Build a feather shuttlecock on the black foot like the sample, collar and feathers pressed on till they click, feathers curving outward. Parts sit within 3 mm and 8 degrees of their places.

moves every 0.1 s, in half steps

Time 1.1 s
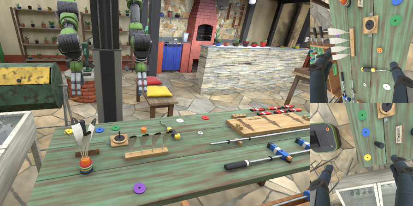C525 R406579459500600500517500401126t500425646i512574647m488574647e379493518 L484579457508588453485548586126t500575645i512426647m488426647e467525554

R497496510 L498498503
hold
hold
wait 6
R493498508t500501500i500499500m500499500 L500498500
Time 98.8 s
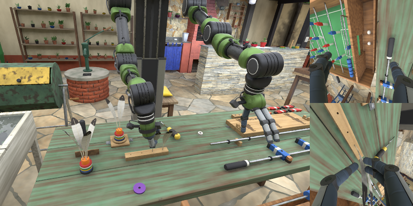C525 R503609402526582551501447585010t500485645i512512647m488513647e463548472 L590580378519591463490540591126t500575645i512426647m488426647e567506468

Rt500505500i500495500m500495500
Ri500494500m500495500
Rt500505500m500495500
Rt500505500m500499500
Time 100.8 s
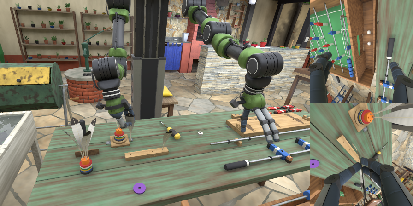C525 R477591403536584542507453588000t500492645i512505647m488507646e450555480 L589580378519591463490540591126t500575645i512426647m488426647e567506468

R392472553497508498500
R411490572498504499500
R432500582
R460506582
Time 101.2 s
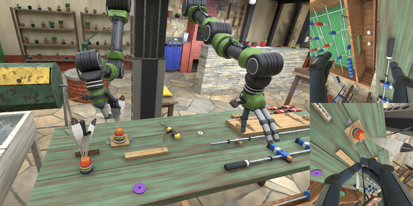C525 R459588415539584538510455589000t500492645i512505647m488507646e444561490 L589580378519591463490540591126t500575645i512426647m488426647e567506468

R484508575
R497506557
R503504541
hold
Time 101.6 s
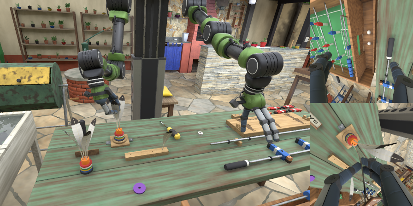C525 R458589424538584539510455589000t500492645i512505647m488507646e444564499 L589580378519591463490540591126t500575645i512426647m488426647e567506468

R502502511
hold
hold
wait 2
R501500506500504500500
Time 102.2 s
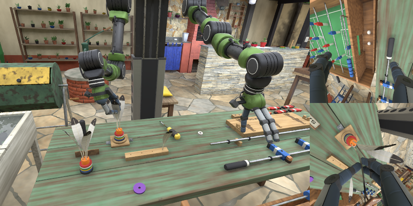C525 R458590424538584539510455589000t500492645i512505647m488507646e444565500 L589580378519591463490540591126t500575645i512426647m488426647e567506468

R503502507500510500500
R501504508500510500500
R501508508500510500500
R501510506
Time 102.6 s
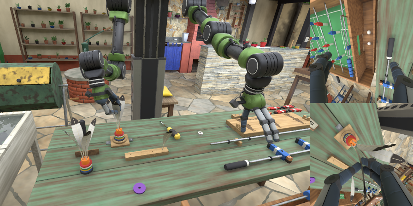C525 R458591425540584537514455588000t500492645i512505647m488507646e444565502 L589580378519591463490540591126t500575645i512426647m488426647e567506468

R501512506
R500512503
R500512503
R502512501
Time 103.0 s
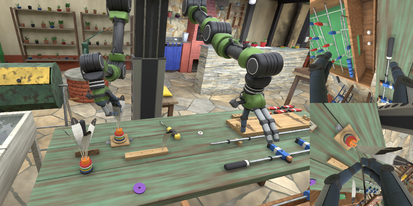C525 R459593425541584537515454588000t500492645i512505647m488507646e444566503 L589580378519591463490540591126t500575645i512426647m488426647e567506468

R500512503
R500512503
R500512503
R500512503
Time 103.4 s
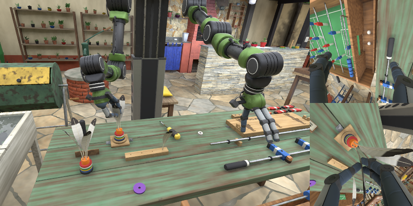C525 R459595425541584536515454588000t500492644i512505647m488507646e444566503 L589580378519591463490540591126t500575645i512426647m488426647e567506468

R500498503
hold
hold
hold
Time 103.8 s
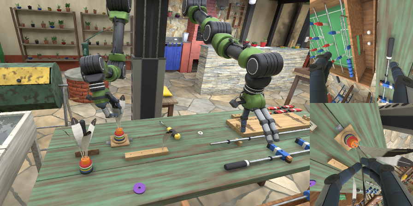C525 R459595425541584537515454588000t500492644i512505647m488507646e444566503 L589580378519591463490540591126t500575645i512426647m488426647e567506468

hold
hold
R498498506500508500500
R495498507500518500500
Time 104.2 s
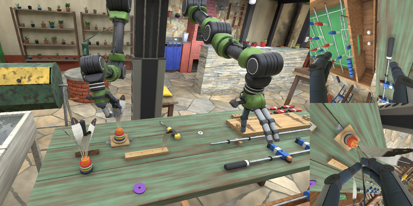C525 R459595425541584536516454587000t500492644i512505647m488507646e444566503 L589580378519591463490540591126t500575645i512426647m488426647e567506468

R491498506500534500500
R487498508499548502500
R485498511499560502500
R484498513498566499500
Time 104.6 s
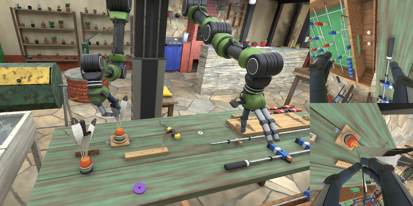C525 R456594426550584522542455579000t500492645i512505647m488507646e444567509 L589580378519591463490540591126t500575645i512426647m488426647e567506468

R484498516498568499500
R486498517500568500500
R487498518500568500500
R489498519500570500500
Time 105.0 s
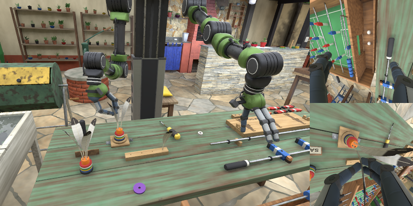C525 R454594428555584503566455559000t500492645i512505647m488507646e445569518 L589580378519591463490540591126t500575645i512426647m488426647e567506468

R491500520500570500500
R492500521500570500500
R495500521500570500500
R497498522500568500500
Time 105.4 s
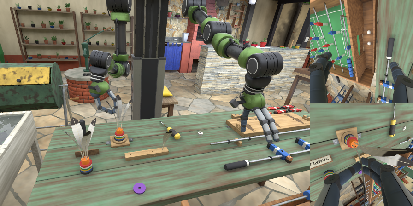C525 R453594431550584478586454523000t500492645i512505647m488507646e446569528 L589580378519591463490540591126t500575645i512426647m488426647e567506468

R498498520500566500500
R501498520500562500500
R500500517500550500500
R501498513500536500500
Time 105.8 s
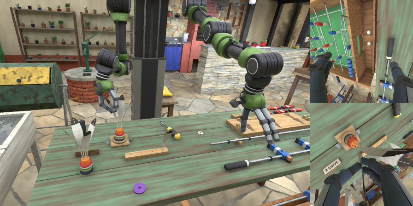C525 R452594433541584463589454495000t500492645i512505647m488507646e446569535 L589580378519591463490540591126t500575645i512426647m488426647e567506468

hold
R500498503500508500500
hold
hold
hold
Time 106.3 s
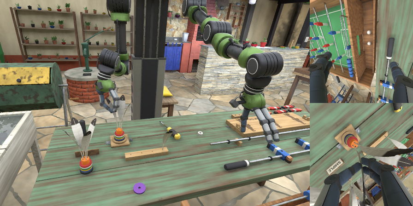C525 R452594434537584460588455487000t500492645i512505647m488507646e446569536 L589580378519591463490540591126t500575645i512426647m488426647e567506468

Rt500508497i500491496m500492497
Rt500503499i500497499m500497499
Rt500499500i500501500m500501500
Rt500498500i500502500m500502500
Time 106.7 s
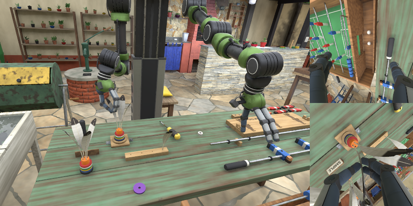C525 R452594434537584460588455487001t500490645i512507647m488509647e446569536 L589580378519591463490540591126t500575645i512426647m488426647e567506468

Rt500497500i500503500m500503500
Rt500496500i500504500m500504500
Rt500489500i500513500m500511500
Rt500491500
hold
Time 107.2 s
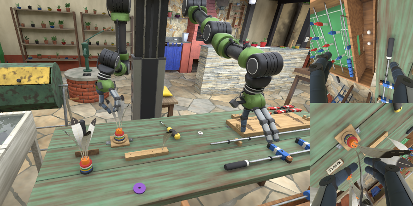C525 R452594434537584460588455487014t500483645i512514647m488515647e446569536 L589580378519591463490540591126t500575645i512426647m488426647e567506468

hold
hold
R498496503
R495490504
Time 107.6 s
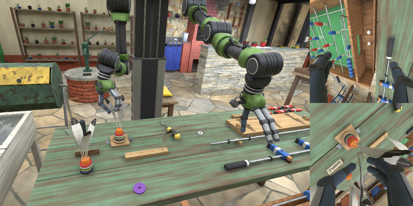C525 R452594434537584460588455487024t500479645i512520647m488520647e446569536 L589580378519591463490540591126t500575645i512426647m488426647e567506468

R488470504
R480450503
R474432499500490500500
R471426492500478500500
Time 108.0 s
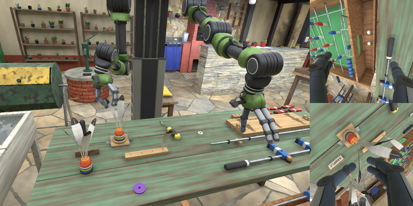C525 R449586434539584461588455490024t500479645i512520647m488520647e446569533 L589580378519591463490540591126t500575645i512426647m488426647e567506468

R476436478500462500500
R486452468500448500500
R500468458500438500500
R512478455500434500500
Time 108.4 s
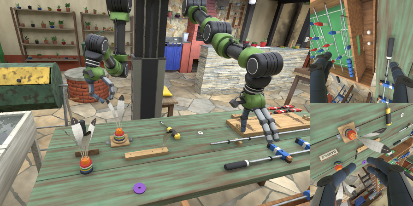C525 R447578428549584475587454517024t500479645i512520647m488520647e445569520 L589580378519591463490540591126t500575645i512426647m488426647e567506468

R537488450502434501500
R563498449502434501500
R591508447504436501500
R610514448504438501500
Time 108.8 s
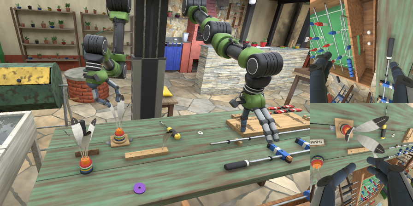C525 R458578419554584497575454548024t500479645i512520647m488520647e444567506 L589580378519591463490540591126t500575645i512426647m488426647e567506468

R621516446504438501500
R626516447504440501500
R626516447506440499500
R626516447506440499500
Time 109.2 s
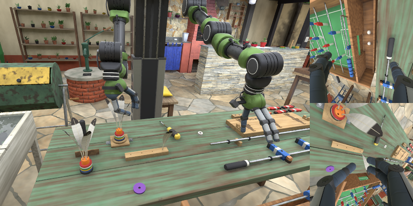C525 R477581411551584517556452568024t500479645i512520647m488520647e450562492 L589580378519591463490540591126t500575645i512426647m488426647e567506468

R626518447504438501500
R626518447504438501500
R626518447504440501500
R624518448504442501500
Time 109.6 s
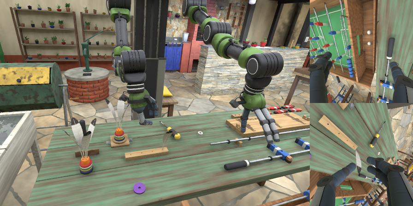C525 R501585401539583540524449583024t500479645i512520647m488520647e459553477 L590580378519591463490540591126t500575645i512426647m488426647e567506468

R612526459504446501500
R594536474503454500500
R563552498503468500500
R532566517500482500500
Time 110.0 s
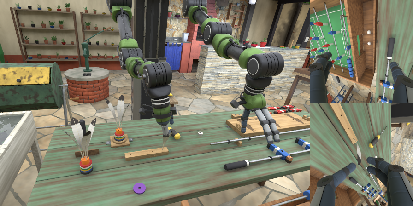C525 R515590397527582551504447584024t500479645i512520647m488520647e470541465 L590581378519591463490540591126t500575645i512426647m488426647e567507468

R509574533
R497574539
R492566539
R491556533
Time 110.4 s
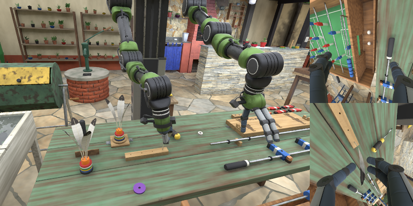C525 R516603402526582551501447585024t500479645i512520647m488520647e469545470 L590580378519591463490540591126t500575645i512426647m488426647e567507468

R494542525
R497528518
R498514510
hold
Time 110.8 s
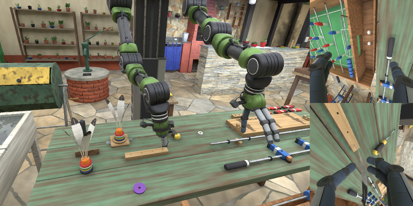C525 R516609406526582551501447585024t500479645i512520647m488520647e469547473 L590580378519591463490540591126t500575645i512426647m488426647e567506468

hold
hold
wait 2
Rt500504501i500494500m500494500
hold
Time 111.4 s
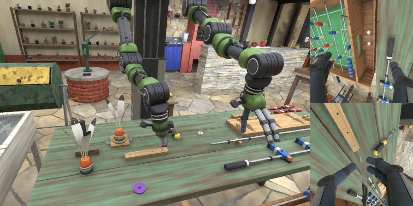C525 R515609406526582551501447585023t500480645i512520647m488519647e468548473 L590580378519591463490540591126t500575645i512426647m488426647e567506468

Rt500505500i500494500m500494500
Rt500506500i500494500m500494500
Rt500506500i500494500m500494500
Rt500506500i500494500m500494500
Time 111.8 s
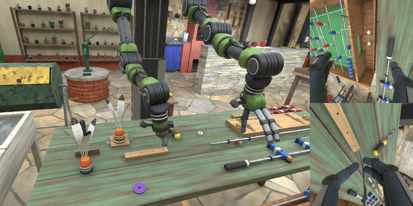C525 R515609406526582551501447585008t500487646i512512647m488512647e468548473 L590580378519591463490540591126t500575645i512426647m488426647e567506468

Rt500506499i500493499m500494499
Rt500506499i500494499m500494499
R500496503t500502499i500498499m500498499
R499490502t500505498i500496498m500495498
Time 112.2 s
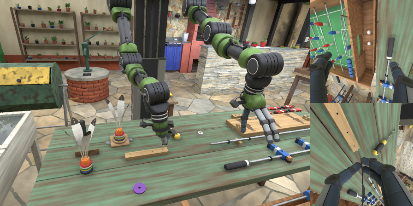C525 R515609406526582551501447585000t500491646i512507647m488509647e468548473 L590580378519591463490540591126t500575645i512426647m488426647e567506468

R496480499t500510495i500492496m500491496
R488466499t500512494i500491495m500490495
R467458499498502499500t500512494i500490496m500490496
R438454498497504498500
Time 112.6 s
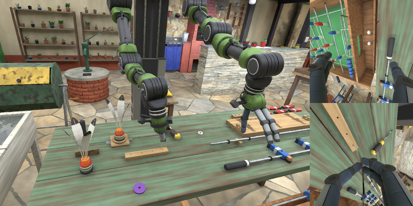C525 R514605405526582551501447585000t500492645i512507646m488507646e467548473 L590580378519591463490540591126t500575645i512426647m488426647e567506468

R409452497493508495500
R387452497495510494500
R373452496493510493500
R369454496495510494500
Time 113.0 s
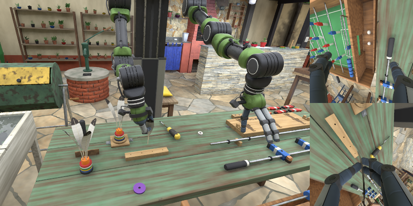C525 R496597404531583546504451587000t500492645i512506646m488507646e459553477 L590580378519591463490540591126t500575645i512426647m488426647e567506468

R369456498493510495500
R371458502493510495500
R375464517493510495500
R383474538
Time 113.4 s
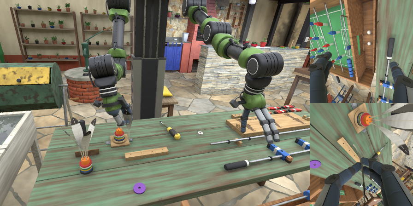C525 R471589404538584540509454589000t500492645i512506646m488507646e449556481 L590580378519591463490540591126t500575645i512426647m488426647e567506468

R400488559498504499500
R421498574
R448506581
R474508579
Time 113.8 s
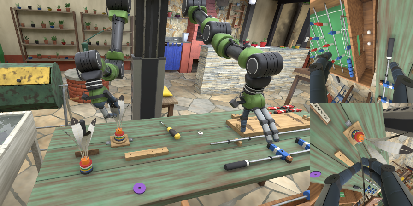C525 R458589416538584538510455589000t500492645i512506646m488507646e444562491 L589580378519591463490540591126t500575645i512426647m488426647e567506468

R491508565
R500504549
R503502531
hold
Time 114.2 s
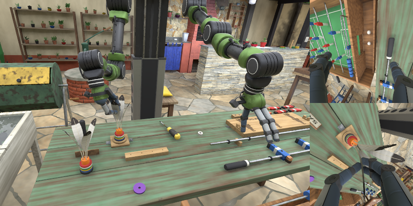C525 R458590424538584539509455589000t500492645i512506646m488507646e444565499 L589580378519591463490540591126t500575645i512426647m488426647e567506468

hold
hold
R500500503
R502502504
R504504505
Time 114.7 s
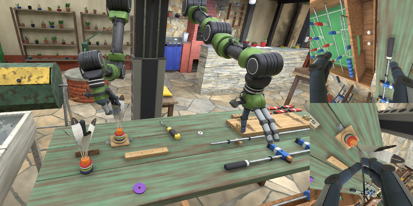C525 R458590424538584539509455589000t500492645i512506646m488507646e444565500 L589580378519591463490540591126t500575645i512426647m488426647e567506468

R504506505
R503508502
R502510504
R500512503
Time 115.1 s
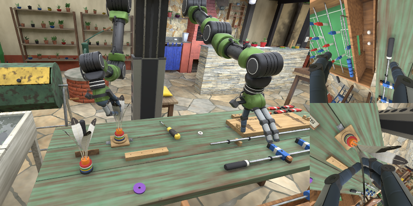C525 R459592425538584539509455589000t500492645i512506646m488507646e444565501 L589580378519591463490540591126t500575645i512426647m488426647e567506468

R500512503
R500512503
R500512503
R500512503
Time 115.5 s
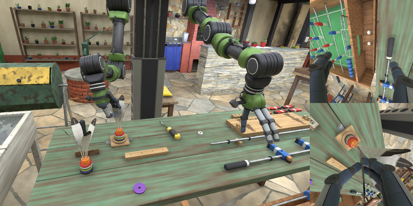C525 R459594425538584539509455589000t500492645i512506646m488507647e444565501 L589580378519591463490540591126t500575645i512426647m488426647e567506468

R500512503
R500512503
R500512503
R500498503
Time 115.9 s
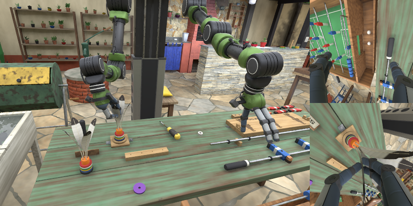C525 R459595424538584539509455589000t500493644i512507646m488507646e444565501 L589580378519591463490540591126t500575645i512426647m488426647e567506468

Rt500510496
hold
hold
hold
hold
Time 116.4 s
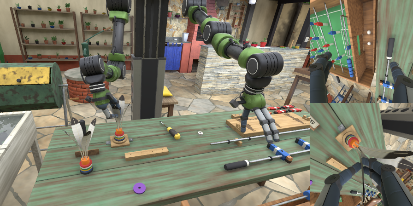C525 R459595424538584539509455589000t500492645i512506646m488507646e444565501 L589580378519591463490540591126t500575645i512426647m488426647e567506468

hold
Rt500505498i500495498m500495498
Rt500499500i500501500m500501500
Rt500498500i500502500m500502500
Rt500497500i500503500m500503500
Rt500496500i500504500m500504500
R500500503t500491500i500509500m500509500
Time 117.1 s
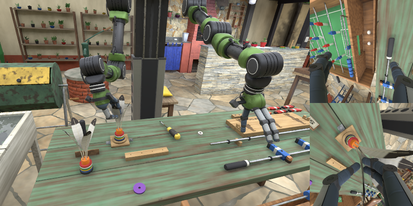C525 R459595425538584539509454589006t500488645i512510647m488511647e444565501 L589580378519591463490540591126t500575645i512426647m488426647e567506468

Rt500488500i500513500m500513500
Rt500490500
hold
hold
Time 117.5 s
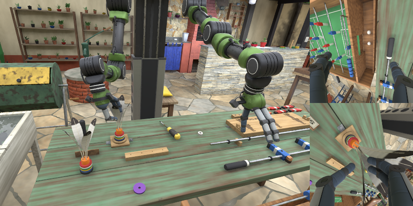C525 R459595425538584539509455589029t500477645i512522647m488523647e444565502 L589580378519591463490540591126t500575645i512426647m488426647e567506468

hold
Ri500501500
hold
R502494501
R501482496
R499462487
R499436477
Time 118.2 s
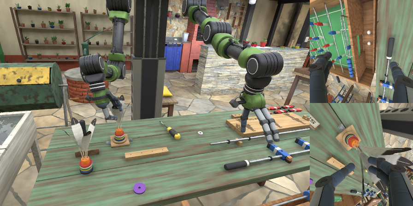C525 R459594424538584539509455589029t500477645i512523647m488523647e444565500 L589580378519591463490540591126t500575645i512426647m488426647e567506468

R500412466
R514402463
R534406465
R563422476
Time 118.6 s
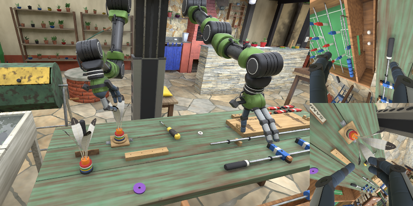C525 R460578417538584539509455589029t500477645i512523647m488523647e444561489 L589580378519591463490540591126t500575645i512426647m488426647e567506468

R591438486
R608452493
R611460495
R597468497
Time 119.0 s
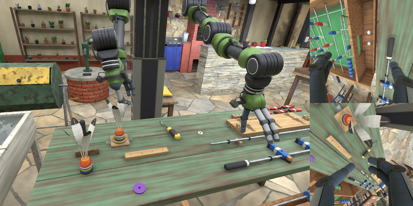C525 R477569415538584539509455589029t500477645i512523647m488523647e450558483 L589580378519591463490540591126t500575645i512426647m488426647e567506468

R574476499
R544486499
hold
hold
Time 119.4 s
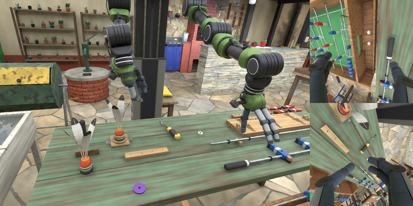C525 R487566414538584539509455589029t500477645i512523647m488523647e454556481 L590580378519591463490540591126t500575645i512426647m488426647e567506468

R500498503
hold
hold
hold
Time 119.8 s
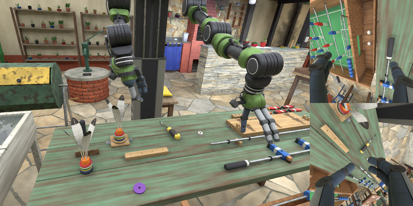C525 R487566414538584539509455589029t500477645i512523647m488523647e454556481 L589580378519591463490540591126t500575645i512426647m488426647e567506468

hold
hold
hold
hold
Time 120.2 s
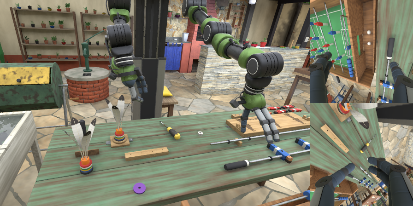C525 R487566414538584539509455589029t500477645i512523647m488523647e454556481 L590580378519591463490540591126t500575645i512426647m488426647e567506468

done
